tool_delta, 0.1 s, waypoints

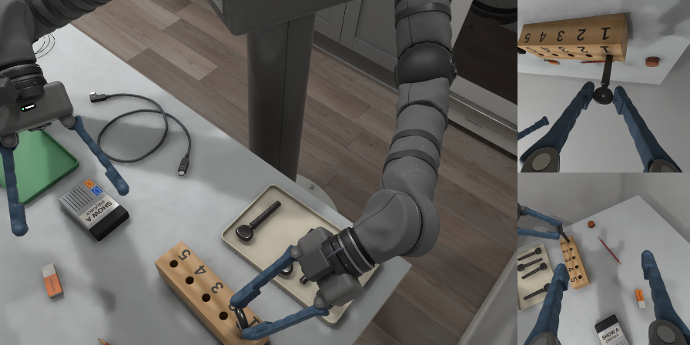R -251 550 340, 34 66 -67, -88 -2 -47, 124. L -11 669 232, -79 53 -31, 37 2 -93, 33. Camera 795, 0 81 59, 100 -1 0

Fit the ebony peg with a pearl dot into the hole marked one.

L509500505500500500492
